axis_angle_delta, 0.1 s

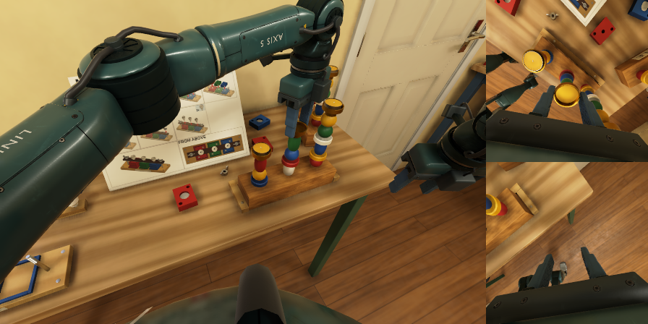R 425 -322 142, 25 0 -97, 1 -100 1, 53. L 534 -94 207, -1 -1 -100, 77 -63 0, 45. Base. Camera 111 5 502, 71 4 -70, 5 -100 0

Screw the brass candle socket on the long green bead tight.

right position: 0.0 0.0 0.0
left position: 0.0 -0.1 0.0; rotation: -0.02 -0.03 -1.00 28.4; gripper: 4.0
base: 0.0 0.0 0.0
